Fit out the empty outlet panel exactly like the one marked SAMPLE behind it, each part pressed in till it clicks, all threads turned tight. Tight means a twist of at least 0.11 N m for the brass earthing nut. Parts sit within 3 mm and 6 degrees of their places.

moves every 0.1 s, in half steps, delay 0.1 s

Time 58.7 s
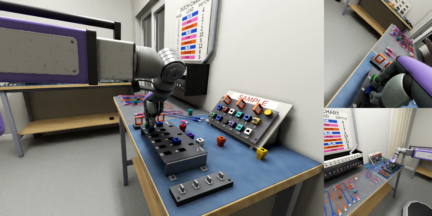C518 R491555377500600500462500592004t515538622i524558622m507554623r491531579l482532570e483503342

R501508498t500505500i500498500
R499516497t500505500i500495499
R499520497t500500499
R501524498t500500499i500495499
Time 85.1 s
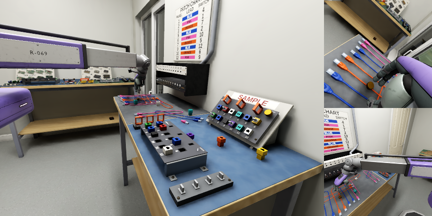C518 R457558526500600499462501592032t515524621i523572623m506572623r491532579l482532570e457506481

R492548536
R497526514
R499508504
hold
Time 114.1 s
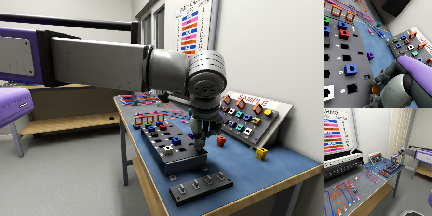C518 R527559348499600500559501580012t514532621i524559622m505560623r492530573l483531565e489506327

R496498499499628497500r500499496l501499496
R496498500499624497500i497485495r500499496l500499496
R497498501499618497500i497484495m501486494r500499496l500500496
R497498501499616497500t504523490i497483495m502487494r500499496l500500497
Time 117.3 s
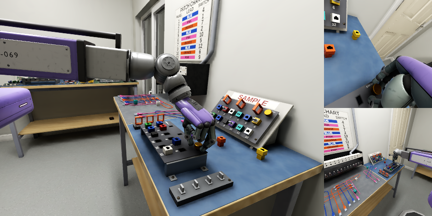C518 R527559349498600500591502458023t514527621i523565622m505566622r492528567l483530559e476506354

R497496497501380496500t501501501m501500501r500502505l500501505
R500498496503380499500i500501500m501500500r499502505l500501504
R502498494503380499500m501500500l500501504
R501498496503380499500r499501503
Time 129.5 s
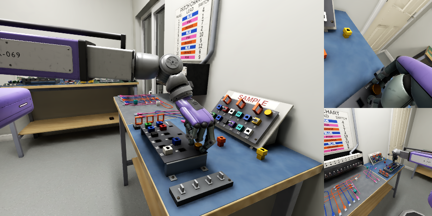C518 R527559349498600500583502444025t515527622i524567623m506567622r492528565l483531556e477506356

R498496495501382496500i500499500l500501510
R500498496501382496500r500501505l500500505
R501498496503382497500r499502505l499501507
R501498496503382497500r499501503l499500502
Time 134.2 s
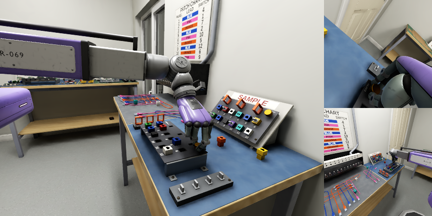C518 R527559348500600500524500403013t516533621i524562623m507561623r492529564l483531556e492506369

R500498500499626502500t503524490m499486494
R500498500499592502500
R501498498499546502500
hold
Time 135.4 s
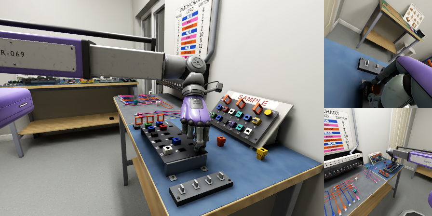C518 R527559348499600500515501401018t516531622i524563623m507564623r492529565l483531556e495506370

R498498499501392498500t500497499i500504500m500503499
R498498499501390498500
R496498499501392498500i500501500
R496498499501392496500t499500500i500499500m500501500r500500504l499500505
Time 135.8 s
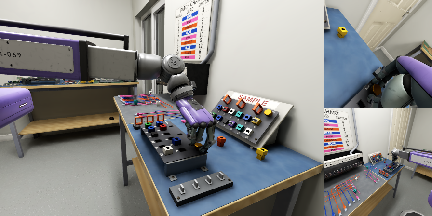C518 R527559349498600500577501436024t516528621i524567623m507567622r492529565l483531556e479506360

R497496497501398496500i500499500r500501509l500499508
R500496496501432496500l500500507
R500498496501470496500m499500500l500501509
Rr499502505l500502507
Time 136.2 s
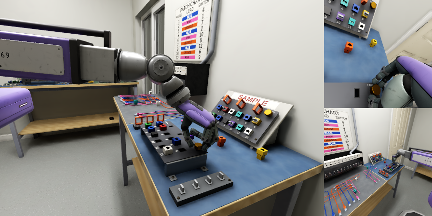C518 R527559348500600500598500479023t515528621i524566623m507567623r492530573l483531564e474506349

Ri500501500r499501503l499502506
R500498500r500501503l500501502
R500498500500502500500t500502500i500498500m500497500l500501503
R498498499500506500500t500503500i500497500m500496500
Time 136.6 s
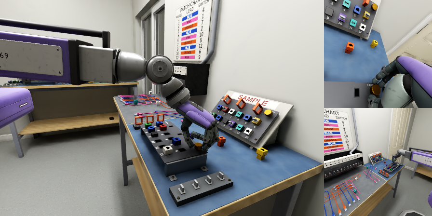C518 R527559348500600500598500479023t515529621i524566623m506566623r492531578l482532569e474506349

R498498499500514500500i500497500m500496500
R498498499502522501500t500503501i500497500m500496500
R500500500500536500500t500503501i500497500m500498501
R498500499499554502500t500498500i500496499m500501500
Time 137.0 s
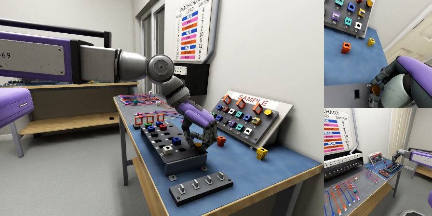C518 R527559348500600500594500466017t515531622i524563623m506563623r492531578l482533571e474506352

R498500499499576502500t500505499i499499500m500497499
R498500499499600502500t502515494i499495499m500491496r500499497l501499497
R500498500500618500500t503524490i498489497m500486494r500499496l501499496
R500498500498624499500t503525489i498485496m499487494r500499496l502499496
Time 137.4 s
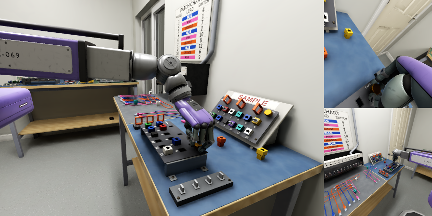C518 R527559348500600501557501418014t515534621i524562623m506562623r492531576l482532568e483506364

R500496500497600501500i497485496m499486494r500499496l502499496
R500496500499556502500t504525489r500499496l501499496
R499496497499520502500r500499496l501499496
Rt507518493i498492498m500490496r500499496l501499496
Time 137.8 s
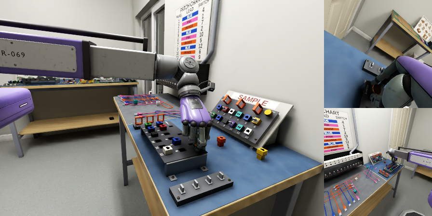C518 R527559348500600500514500401012t512533621i524560622m506562623r492529572l483531563e494507370

Rt507521491i498491497m500489495r500499496l501500496
R498498499500506500500t508525489i498489496m499487494r500499496
R498498499502538501500t508526488i498487496m499486494r500499496
R498498499502574501500r500500496l500500498
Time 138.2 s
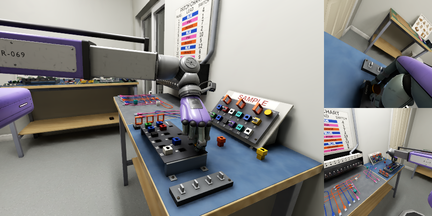C518 R527559348500600500506500400012t513534621i525561622m506561623r492528568l484530559e497507371

R499498497500598500500t508525489i497486496
R499498497499598502500
R499496497499566502500r499500497l500501500
R499496497501530503500t512525489
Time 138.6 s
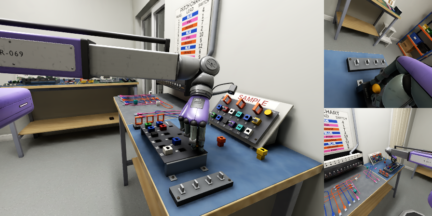C518 R527559348500600500450500413011t510535621i525561623m506561623r492528566l483530557e513507370

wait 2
Rt513525488i496485495m499490495r500501498
Rt507513495i498492498m500495498r500500499
Rt499500500i500499500m500501500r500500501l500500501
Rt500499500i500501500r500499500l500500501
Rm500501500l501500500
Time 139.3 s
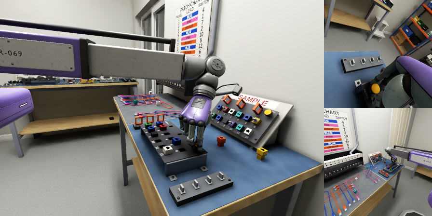C518 R526559348499600500448500415013t509533621i526562623m506560622r492528565l483531557e514507369

Rt501500500i500501500m500501500r500500499l500500499
Rt501500500i500501500m500501500
Rt501496500i500505500m500504500
Rt502496499i500504499m501505499l500500501
Ri500502499
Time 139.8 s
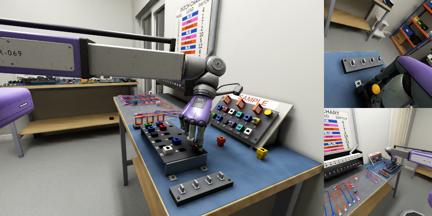C518 R527559348499600500448500415019t510530621i525565623m506564623r492528565l483531556e514507369

Rt502498500i499500500m500502500r500501504l500500506
R498500499501476498500t503499501r500501506l500500509
R498500499501434498500t503500501l500499508
R496498499500396500500i499500500r499502506l500501505
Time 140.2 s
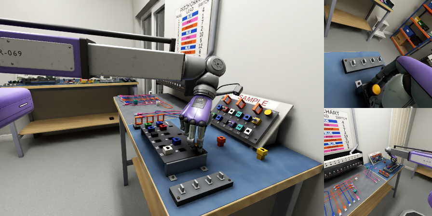C518 R527559348500600501456501410024t513527621i525566623m506567622r492529570l482531562e509507370

R496496499498382499500t502500500r499502505l500502504
R496496499499378497500r499502505l500502504
R498498499501376498500r500501503
R496496499499402497500r500500502
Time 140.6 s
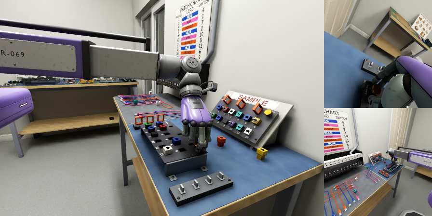C518 R527559348499600500532501405024t515528622i524566623m506567622r491531576l482532567e488506367

R496496499499446497500l500500502
hold
hold
R499498497501500498500l500500501
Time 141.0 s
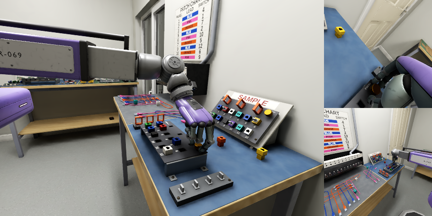C518 R527559348499600500562500421024t515528622i524566623m506567622r491531578l482532569e482506364

hold
hold
Rt500501500i500499500
Rt500504500i500496500m500496500l501500501
hold
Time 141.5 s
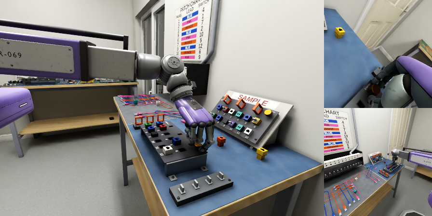C518 R527559348500600500562500421023t515528622i524566623m506567622r491531578l482532570e482506363

Rt500504501i500496500
Rt500503500i500496499m500496500
Rt500499500i500501500
Rt500502499i500499500m500501500
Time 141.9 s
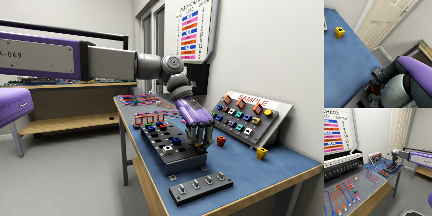C518 R527559348500600500562500421016t515531622i524563623m506562623r491531578l482532570e482506363

Rt502516494i499492498m500495497r500500497l500500499
Rt503527488i498486496m500489494r500499496l501499496
Rt503523491i498488497m500489496r500499496l502499496
R500498500500508500500t503525489i497487496m499488495r500499496l502500496
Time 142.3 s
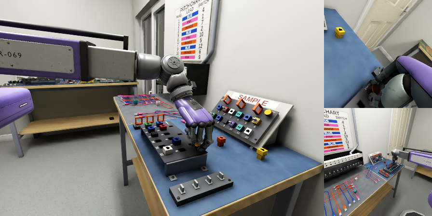C518 R527559348500600500562500421013t515533621i524562623m506562622r491531576l482531568e482506363

R497498501502544501500t503526489i497486496m499488495r500499496l502500496
R497498503502586501500t503526488r500499496l501499496
R497498503500614500500t504526488i498485496m500487494r500499496l501499496
R497498503499622502500t507528485i497482494m500484492r500499496l500499496
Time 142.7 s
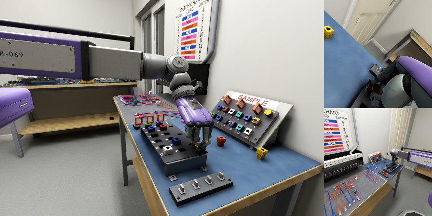C518 R527559349500600501530501405012t512536621i525562623m505562622r492529572l484530562e492506370

R497498503499624502500t510530484i495480494m500482491r500499496
R497498503501616503500t513531483i494481493m499480490r500499496l500500498
R499496504501576503500t514530484i494479493r500500496
R501496503501534503500t515529484i496476492m500487493r500500496l501501499
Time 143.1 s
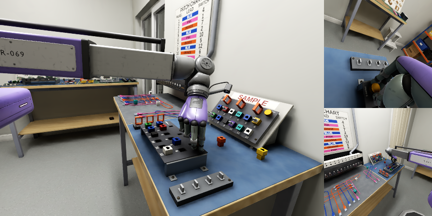C518 R526559349501600500454500411004t508540619i524565623m504553619r492528568l483530558e512507371

Ri496471490m502494497
hold
Rt515528484i493470489m500492496r500500497
Rt508515494i496485496m499496498r500500499
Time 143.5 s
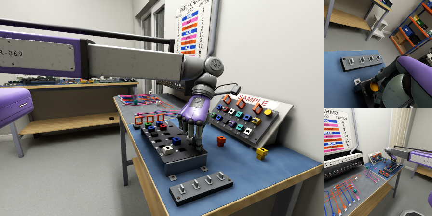C518 R526559350500600500447499415002t511540620i527564623m507551618r492528566l484531557e513507371

Rt499500500i499500500m499500500r500500501
Ri499501500m499501500r500500501
Rt500500499
R501498496t500499499i499500500m500501499
Rm500502500r500500499
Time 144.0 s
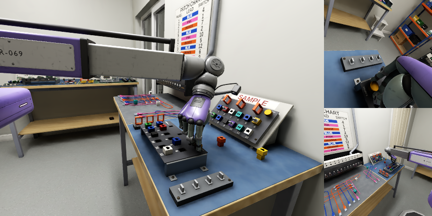C518 R526559350500600500447500415007t509538619i527568624m505552617r492528567l484531557e513507371

Rt500495500i499503499m500506500r499500500l500500501
Rt503491502i498503500m501514504r500500503l500499504
Rt504492502i498502499m501518505r500500505l499500508
Rt505494502i498499500m501519506r500502508l499500506
R500500496500474500500i499497500m501510503l499501505
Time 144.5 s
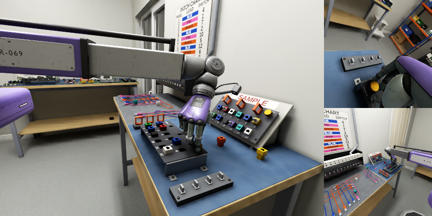C518 R526559349500600500447500415023t512530621i524571623m506567621r492528571l483530562e513507370

R501500492500432500500i500497500m500500501r499502505l500502507
R499498491500396500500m500495500l500502506
R499498493501380498500i500499500r500501502
R497498497501376498500m500497500
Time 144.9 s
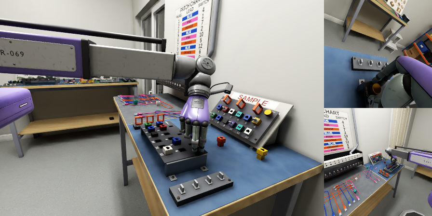C518 R527559348499600500491500400025t514528622i524567623m506569623r491531578l482532569e499507370

R496496499501376498500
R496496499499402497500l500500501
R496496499500446496500
hold
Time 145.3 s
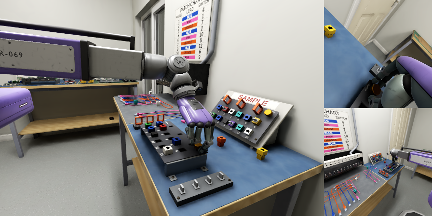C518 R527559348499600500559501419024t514528622i524567623m506567623r492531578l482532570e483506364

R500498500501496498500
hold
hold
Rt501501500i500497500m500498500
Rt501504500i500494499m500494499
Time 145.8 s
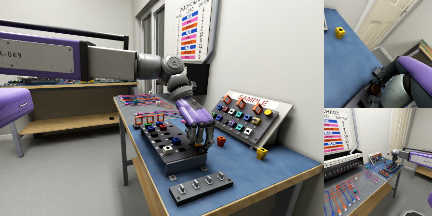C518 R527559348500600500562500422024t514528622i524567623m506567623r492531578l482532570e482506363

Ri500493499m500494500
Rt500504500i500494499m500495500
R498498499t500499500i500501500m500499500
Rt501514495i498495498m499493496r500499498l501500499
Rt503527488i497488497m499486493r500499496l501499497
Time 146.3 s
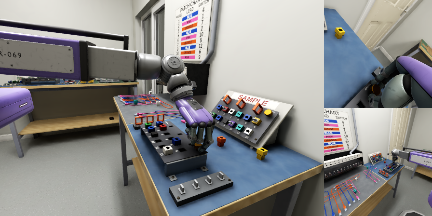C518 R527559348500600500562500421018t515530622i524563623m507563624r492531578l482532570e482506363

Rt505535481i497481494m499481490l502499496
R498498499500508500500r500499496l502499496
R497498501500544500500t504533482i497481493m499481490r500499496l502499496
R497498503502586501500r500499496l501499496
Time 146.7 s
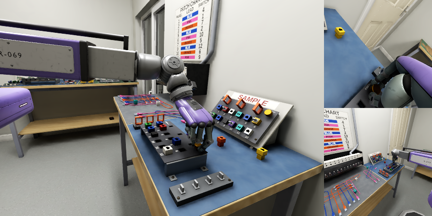C518 R527559348500600500559500419013t516534621i525561623m508562622r492530575l484531565e484506365

R496498505500614500500m496480490r500499496l501499496
R496498505499624502500i496482494m494478490r500499496
R494498504499624502500t511531483m496477489r500499496l500500497
R495496502501614503500i495480493m503484492r500499496
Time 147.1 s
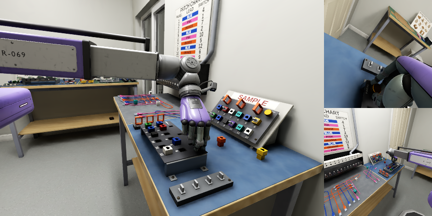C518 R527559349501600500489500401007t508538619i526563623m502558621r492529570l484530561e503507372

R499494502501576503500t513529484i494473490m501485493r500499496
R505496498501534503500t512528485i494470489m499493497r500500496l500501499
R503496499t514526486i494471489m500491495l500501499
hold
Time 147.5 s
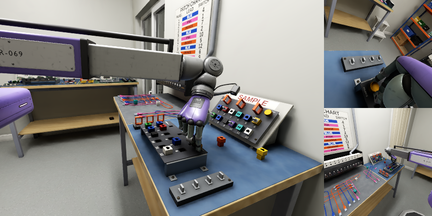C518 R526559349500600500447500415002t509541619i523565623m505551619r492528567l483530558e513507370

Rt514527486i495470489m499489495r500500497l500501499
Rt506515494i497485496m498495498r500500499
Rt499500500i499501500m499500500r500500501l500500501
Rm500502499l500499501
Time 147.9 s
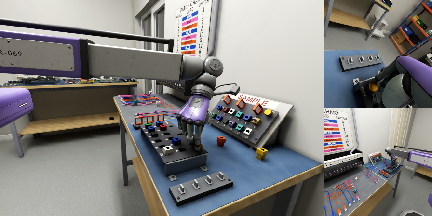C518 R525559350500600500447500415002t511540620i525565623m506550619r492528565l483531556e513507370

Rt500500499i499500500m500502499
Rt500500499i499499500
Rt500499499i499499499m500501500
Rt500495500i499503500m500506501l500500501
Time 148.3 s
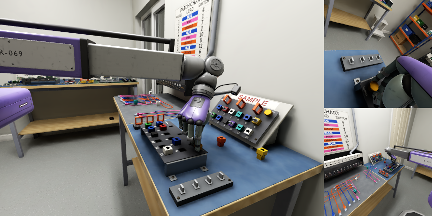C518 R526559350500600500447500415007t510539619i524568624m506552619r492528566l483530557e513507371

Rt503487502i499507499m500515503r499501505l501499504
Rt504485503i499510499m500523504r499501506l500501508
Rt504488502i500506499m500525503l500501506
Ri500501500m500513502r500501503l500501504
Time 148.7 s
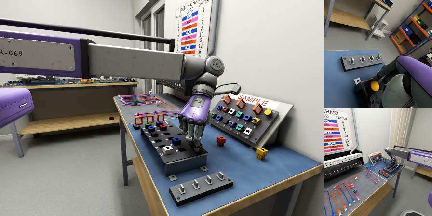C518 R526559350500600500447500415032t513526621i523576623m506570622r492529572l483530563e513507370

Ri501498500m500501500r500501503l499502505
Rt501499500i500497500m500495500r500501503
Ri500497500r500501503
R499488497r500501502l500501502
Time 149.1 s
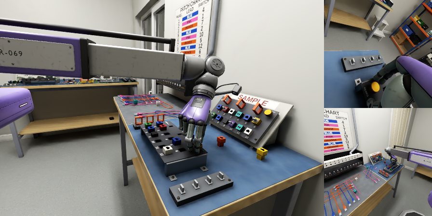C518 R526559349500600500447500415038t514522621i524575623m506575622r491530576l482532568e513507370

R499472497r500501502
R490460513500496500500l501500502
R479460541500492500500
R463470576500486500500
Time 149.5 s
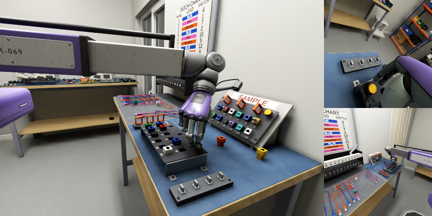C518 R526554351500600500449500414037t515522622i523573623m506574622r491531578l482533570e511502373

R451482601500480500500l500500501
R442492617500476500500
R441496625500474500500
R441498625502472501500
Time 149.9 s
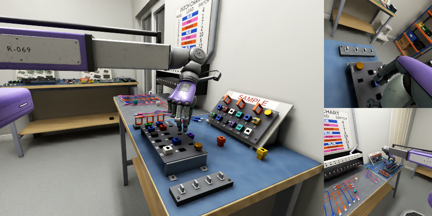C518 R516551371500600500461500408037t515522622i523573623m506574622r491532579l482532570e498500393

R442498623502472501500
R442498623502470501500
R442498623502470501500
R443498621502468501500
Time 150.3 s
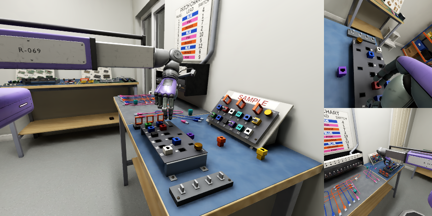C518 R505551396500600500480500402037t515522622i523573623m506574622r491532579l482532570e484500414

R443498621502468501500
R442498623502468501500
R442498623502468501500
R443498621502466501500
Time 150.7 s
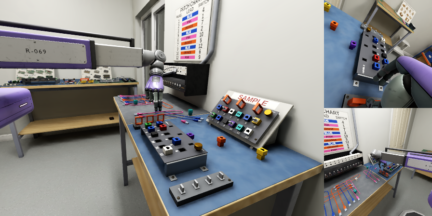C518 R494551420500600500501500400037t515522622i523573623m506574622r491532579l482532570e469500434

R443498621502466501500
R443498621502468501500
R442498623502468501500
R443498621502468501500
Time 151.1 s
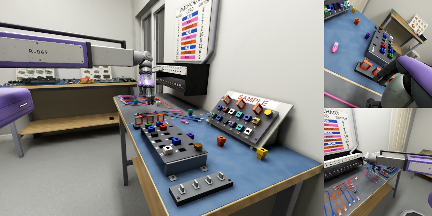C518 R483550444500600499523499403037t515522622i523573623m506574622r491532579l482532570e455500454

R443498621502468501500
R443498621502470501500
R443498621502470501500
R442498623502470501500
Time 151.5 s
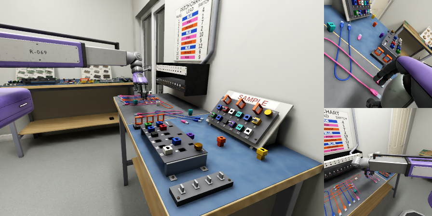C518 R472551468500600499543499410037t515522622i523573623m506574622r491532579l482532570e442500473

R442502623502472501500
R447514617502474501500
R452534604502478501500
R463546582503482499500
